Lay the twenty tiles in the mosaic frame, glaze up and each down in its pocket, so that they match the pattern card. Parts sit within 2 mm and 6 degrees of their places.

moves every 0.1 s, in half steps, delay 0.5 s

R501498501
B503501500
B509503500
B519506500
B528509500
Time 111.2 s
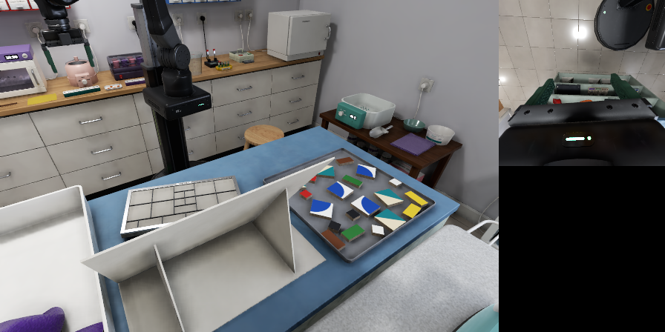C535 R342571500500600500577500564110e397475565

B537512500
R504500499 B545515500
B552517500
B557519500
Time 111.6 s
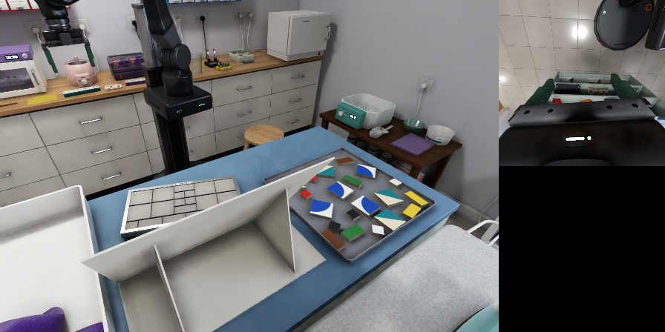C535 R344571499500600500577500564110e398475564

B561520500
B564521500
B566522500
B566522500
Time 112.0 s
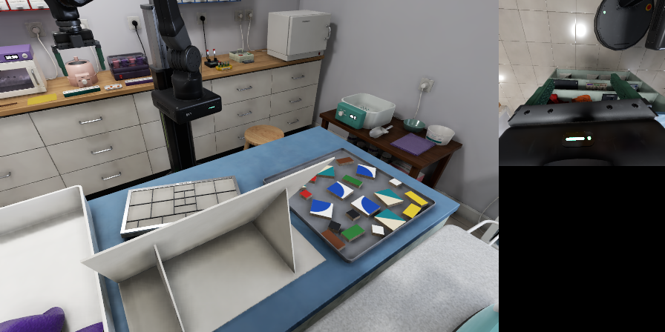C535 R359571489500600500577500564110e412475556

B565522500
B562521500
B558519500
B553517500
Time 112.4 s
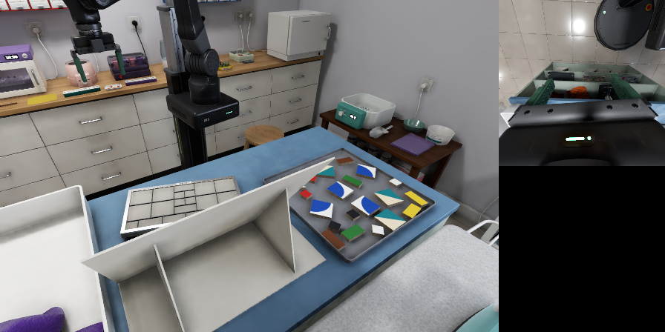C535 R383571474500600500577500564110e435475541

B547515500
B539513500
B530510500
B521507500
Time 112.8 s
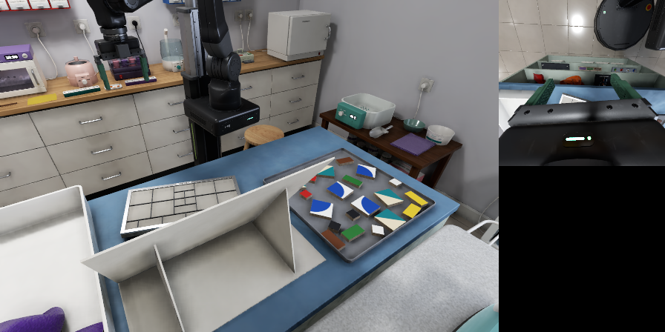C535 R411571457500600500577500564110e465475522

B512504500
hold
hold
hold
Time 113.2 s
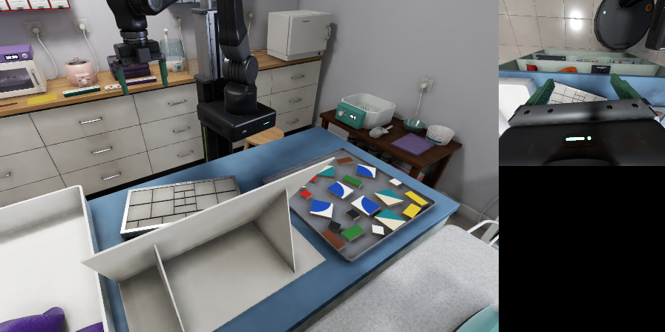C535 R425571448500600500577500564110e478475514

hold
hold
hold
R504498501
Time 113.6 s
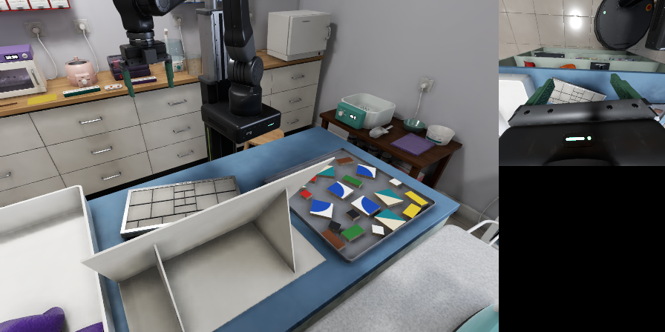C535 R429571445500600500577500564110e483475511

R513498502
R525500501500502500460
R547500500500504500460
R566500500500506500460
R578498500
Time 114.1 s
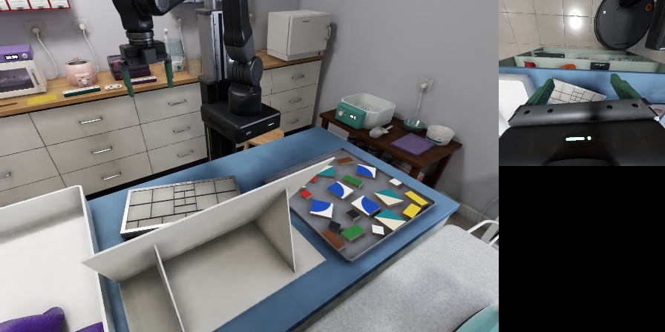C535 R428571446500600500577500564110e483475511

R579498499500504500471
R579498499500506500500
R579500499500506500500
R581500500499506499500
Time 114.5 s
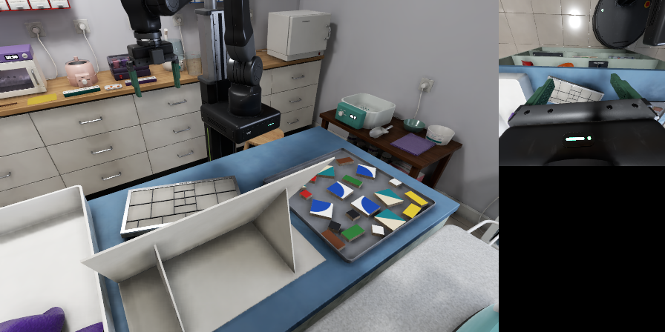C535 R435571445500600500578500562107e485475513

R581500500
R579498499499504499500
R579498499501506499500
R579498499501506499500
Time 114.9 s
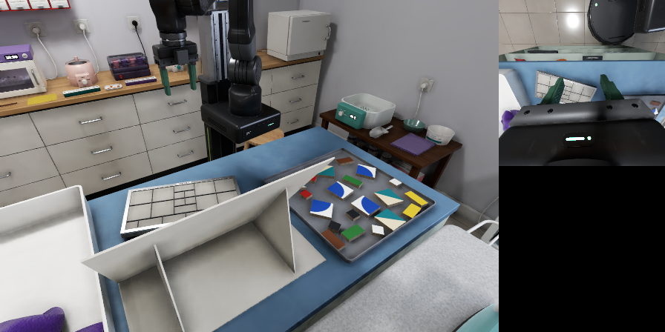C535 R452571445499600500581500559067e491473518

R581500500500506500500
R581500500499506499500
R579500499499504499500
R579500499499504499500
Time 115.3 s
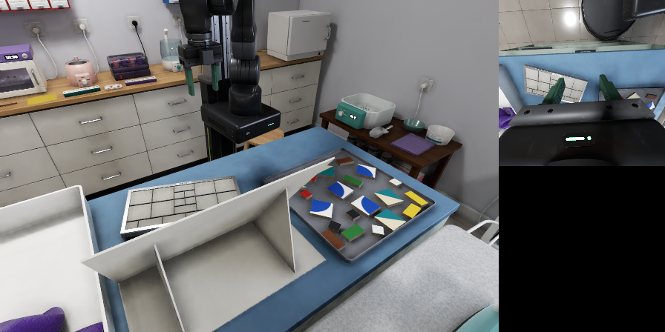C535 R471571444500600500583500556067e496472524

R579500499501506499500
R579498499501506499500
R579498499499504499500
R579500499499504499500
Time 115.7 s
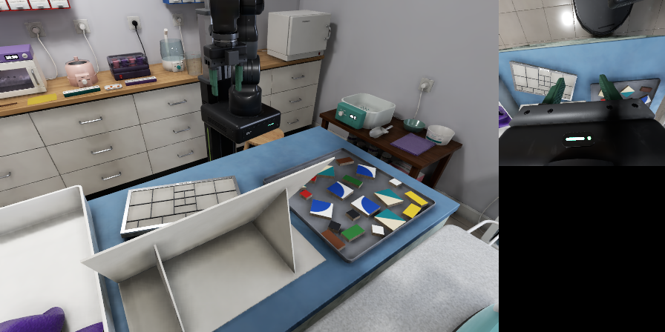C535 R486571444499600500585501552067e497472527

R578500500501506499500
R578500497501506499500
R578500497499506499500
R579500499499504499500
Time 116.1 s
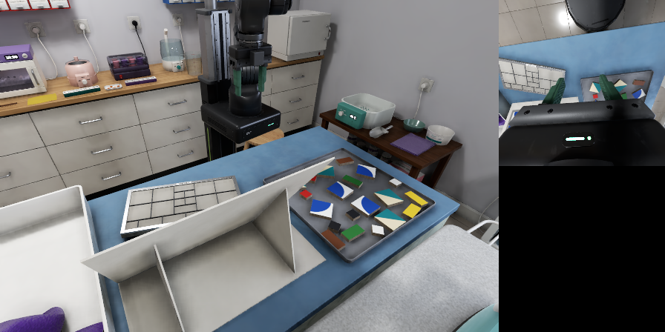C535 R503571444499600500587501549067e498472527

R579500499499504499500
R579506499501506499500
R579516499501506499500
R578540497
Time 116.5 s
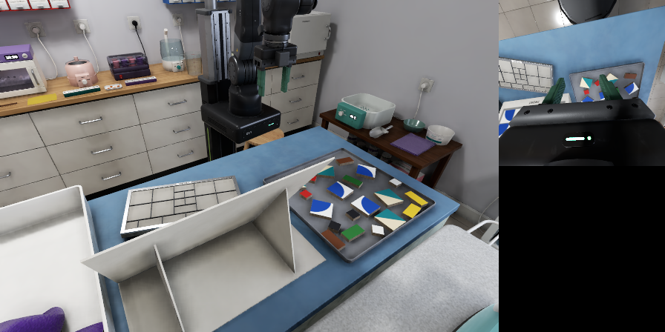C535 R520571443499600500589501546067e501472525

R576562499499504499500
R578576500499506499500
R578580500499506499500
R578582500500506500500
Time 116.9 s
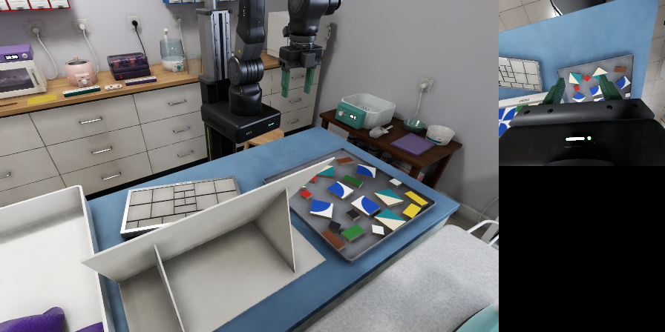C535 R537572443499600500591500542067e505473521

R578582497501506499500
R578582497500504497500
R576582499499504499500
R572578500499506499500
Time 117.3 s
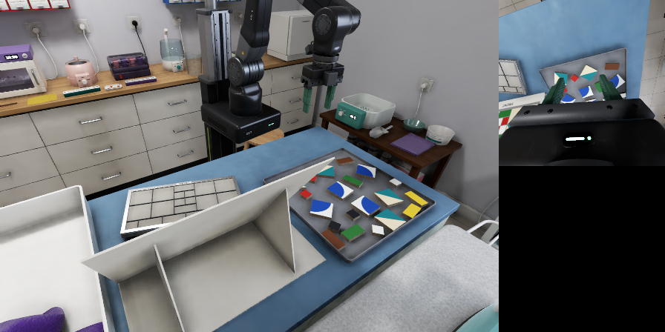C535 R554585442499600500592501539067e516476512

R562570498
R541550499499502499500
R520528500499502499500
R507510502
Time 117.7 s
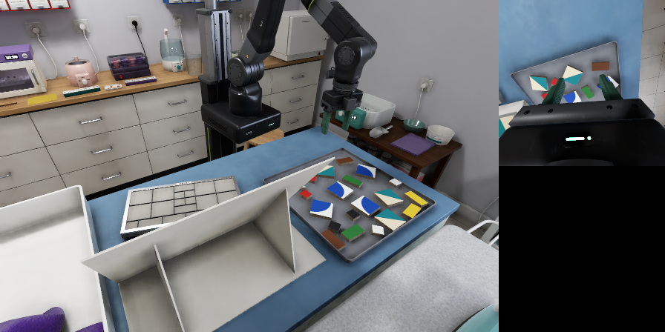C535 R571603442499600500594501535067e531483502

hold
hold
hold
hold
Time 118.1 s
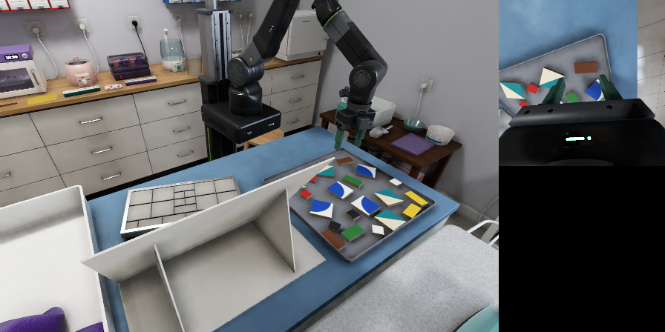C535 R583617442499600500595501532067e544492495

hold
R496496501
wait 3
R500506503
R503516506
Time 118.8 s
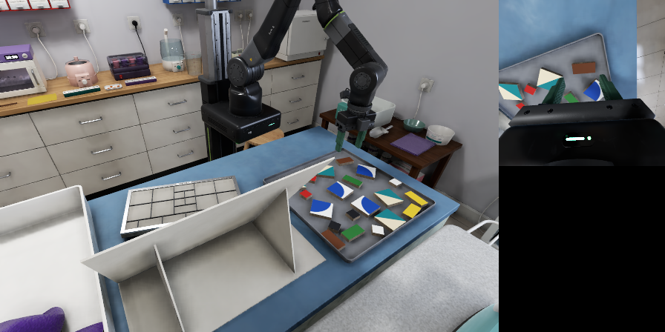C535 R583617442500600500595500532067e546492494

R504526507
R503532509
R501536507
R500536506
R500532503
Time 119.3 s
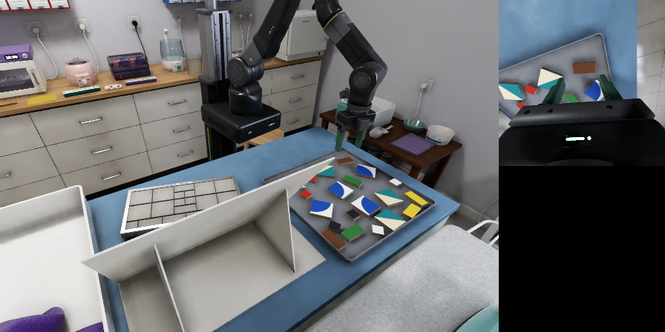C535 R583618442500600500595500532067e546493494

R499526501
R499518501
R499510501
R499504501
